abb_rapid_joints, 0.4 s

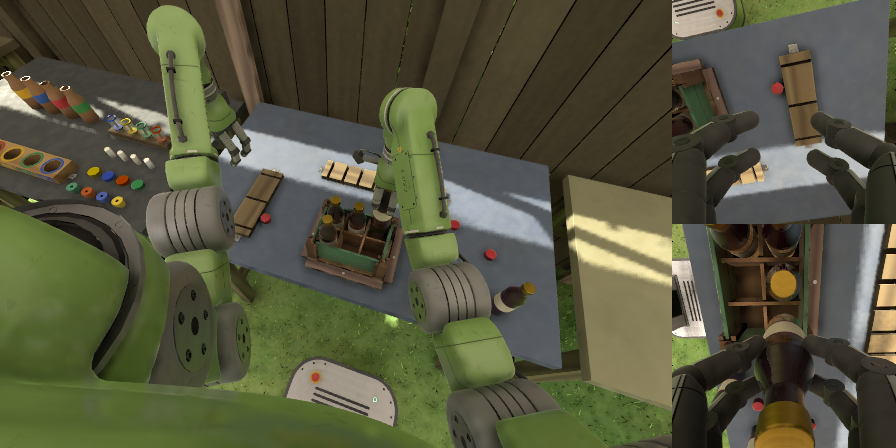R joints -28 17 52 49 106 164 133, 532 38 234, 0 0 -100, 100 0 0, 29, tips 19 -22 146, 18 23 146, -18 24 146, -18 -23 146. L joints 29 7 91 21 75 -164 -57, 494 424 312, 0 -1 -100, 22 98 -1, 42, tips 19 29 147, 18 -29 147, -18 -29 147, -18 29 146. Torso joints 775. Base. Camera 99 24 806, 49 16 -85, 32 -95 0
T_ROB_R: MoveAbsJ [-27.6,17.3,52.1,48.8,105.9,163.8,133.3], vmax, fine, tool0;
T_ROB_R: g_MoveTo 28.6;
T_ROB_R: Set_thumb [19.0,-21.6,146.1];
T_ROB_R: Set_index [18.4,23.0,146.0];
T_ROB_R: Set_middle [-18.4,23.6,145.8];
T_ROB_R: Set_ring [-18.4,-23.1,145.8];
T_ROB_L: MoveAbsJ [28.9,6.8,91.0,20.5,75.0,-164.2,-56.8], vmax, fine, tool0;
T_ROB_L: g_MoveTo 41.9;
T_ROB_L: Set_thumb [18.6,29.3,146.6];
T_ROB_L: Set_index [18.4,-28.6,146.6];
T_ROB_L: Set_middle [-18.4,-28.8,146.6];
T_ROB_L: Set_ring [-18.4,29.0,146.2];
Set_torso [774.6];
Set_base [0.0,0.0,0.0];

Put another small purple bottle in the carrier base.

T_ROB_R: MoveAbsJ [-27.6,17.2,48.1,51.5,110.7,158.5,138.2], vmax, fine, tool0;
T_ROB_R: g_MoveTo 14.1;
T_ROB_R: Set_thumb [18.0,1.3,136.2];
T_ROB_R: Set_index [18.4,-9.7,131.0];
T_ROB_R: Set_middle [-18.4,-9.2,131.7];
T_ROB_R: Set_ring [-18.4,8.8,131.8];
T_ROB_L: MoveAbsJ [28.9,6.7,91.0,20.6,75.0,-164.2,-56.9], vmax, fine, tool0;
T_ROB_L: g_MoveTo 42.2;
T_ROB_L: Set_thumb [18.7,29.3,146.6];
T_ROB_L: Set_index [18.4,-28.5,146.5];
T_ROB_L: Set_middle [-18.4,-29.5,146.5];
T_ROB_L: Set_ring [-18.4,29.1,146.1];
